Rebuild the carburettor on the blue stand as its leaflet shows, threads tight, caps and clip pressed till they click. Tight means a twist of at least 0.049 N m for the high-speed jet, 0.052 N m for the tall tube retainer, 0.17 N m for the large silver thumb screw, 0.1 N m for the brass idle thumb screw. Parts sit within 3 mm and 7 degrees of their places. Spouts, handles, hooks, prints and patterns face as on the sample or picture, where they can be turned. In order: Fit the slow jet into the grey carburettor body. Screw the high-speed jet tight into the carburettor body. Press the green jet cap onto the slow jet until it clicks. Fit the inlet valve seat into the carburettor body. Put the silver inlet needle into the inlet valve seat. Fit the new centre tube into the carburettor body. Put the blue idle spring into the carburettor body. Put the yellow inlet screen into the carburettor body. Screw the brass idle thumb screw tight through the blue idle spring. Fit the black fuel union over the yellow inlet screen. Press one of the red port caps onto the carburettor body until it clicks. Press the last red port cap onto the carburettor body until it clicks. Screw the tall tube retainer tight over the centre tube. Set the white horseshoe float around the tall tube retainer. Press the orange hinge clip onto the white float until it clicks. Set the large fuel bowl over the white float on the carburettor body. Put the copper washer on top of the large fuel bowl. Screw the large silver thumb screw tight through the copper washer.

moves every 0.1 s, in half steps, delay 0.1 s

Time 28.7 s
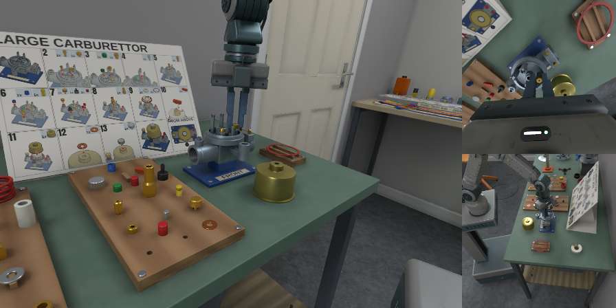C521 R504538386500600499600500490012e535437316

R504500499500618500500
R504500497500618500500
R504500497500618500500
R503500495500610500500
R502500498500572500500
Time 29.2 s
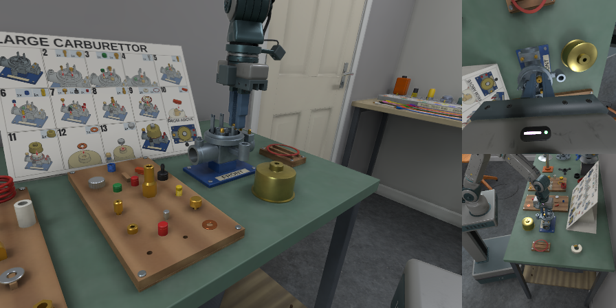C521 R505538386500600499551499414012e530438313

R502500498500522498510
R500500500500458498505
R498500502500410500500
R499500504500386502500
R499500504500382500500
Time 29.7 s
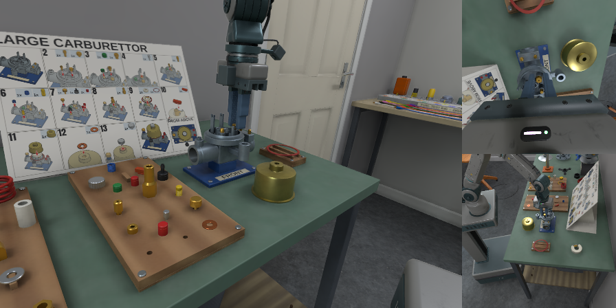C521 R505538386500600499574499433017e531437314

R496500503500382500500
R494500501500382500500
R496500501500382500500
R496500499500382500500
R496500499500382500500
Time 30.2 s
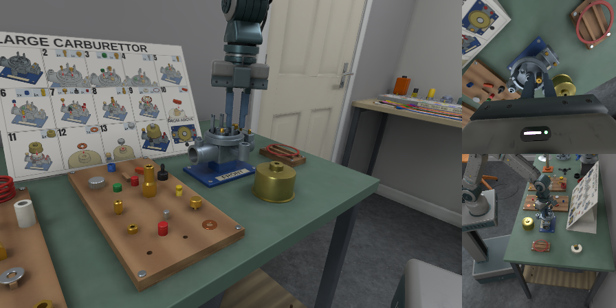C521 R504538386500600499598500520017e536437317

R498500498500390500500
R498500498500430500500
R498500498500472500500
hold
hold
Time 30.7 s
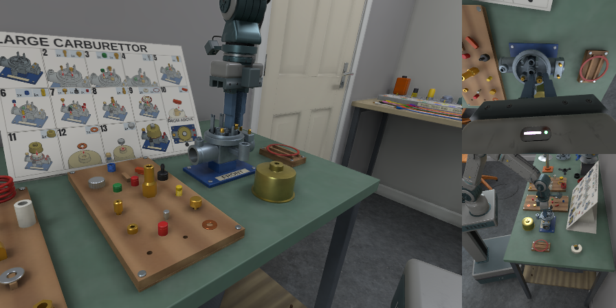C521 R503538386500600499567500574017e540437319

R502500502500546500492
R505500503500592500500
R504500501500616500500
R504500501500618500500
R504500499500618500497
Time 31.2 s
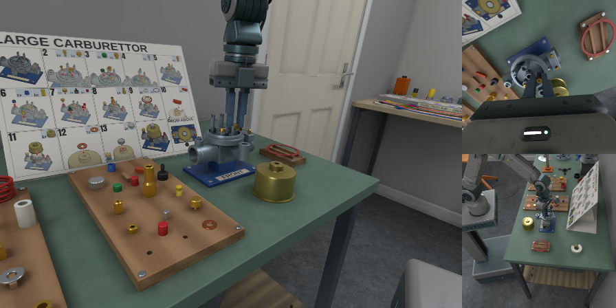C521 R504538386500600499598500522012e537437318

R504500499500618500497
R504500497500618500497e484500488
R504500497500618500505
R504500497500618500500
R503498495500610500500
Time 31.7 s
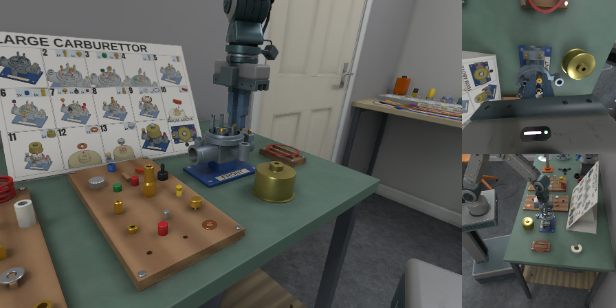C521 R505538386500600499568499426012e532437314

R502498498500572500500
R502498498500522500510
R500498500500458500505
R499500504500410500500
R497500505500388500500
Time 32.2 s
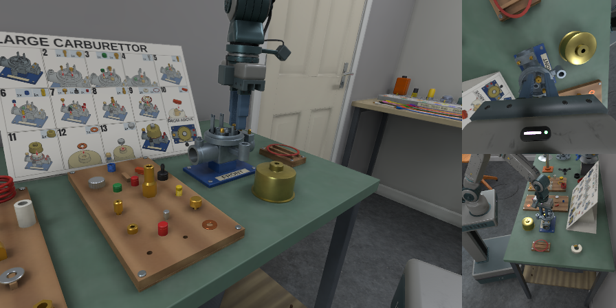C521 R505538386500600499559499419017e531437314

R496500503500384500500
R496500501500382500500
R496500503500382500500
R496500501500382500500
R496500499500382500500
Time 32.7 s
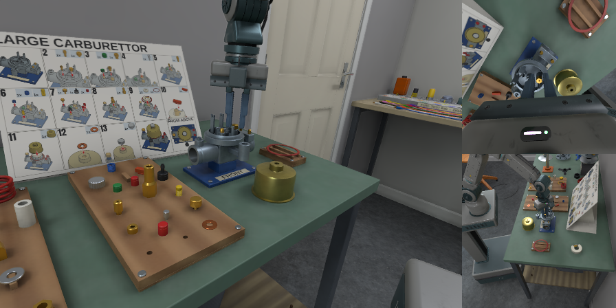C521 R504538386500600499600500509017e537437317

R496500499500382500500
R496500499500390500500
R498500498500428500500
R500500498500478500492
R502500500500542500500
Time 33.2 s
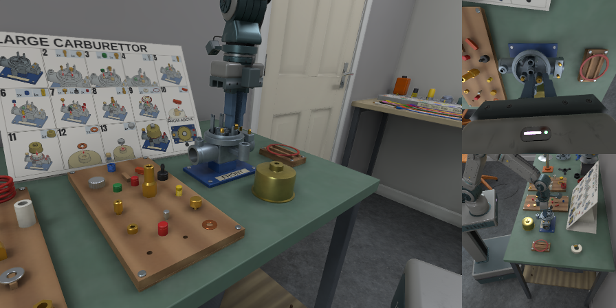C521 R503538386500600499568500573017e541437320

R502500502500590500500
R504500501500614500500
R504500501500618500500
R504500499500618500500
R504500499500618500500
